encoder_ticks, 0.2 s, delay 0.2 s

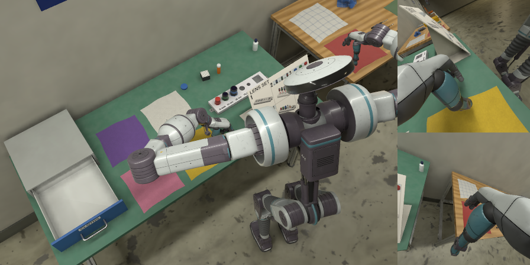R joints 70 107 -49 131 71 -53 47, 517 -503 282, 0 0 -100, 99 -15 0, 119, tips 21 -14 152, 30 130 154, 6 130 155. L joints 53 86 -62 133 101 -44 -43, 352 264 48, -20 -5 -98, -23 97 0, 38, tips 21 -18 153, 22 -98 155, 9 -54 93. Torso joints 472. Base. Camera -620 606 1742, 52 -11 -85, -28 -96 -5
2843,3265,1485,3537,2856,1449,2582,119,21,-14,152,30,130,154,6,130,155,2653,3032,1346,3564,3192,1543,1560,38,21,-18,153,22,-98,155,9,-54,93,472,0,0,2048

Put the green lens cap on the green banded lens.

2843,3265,1485,3537,2856,1449,2582,119,21,-14,152,30,130,154,6,130,155,2644,3023,1340,3554,3183,1550,1555,38,21,-18,153,21,-98,155,9,-54,92,472,0,0,2048
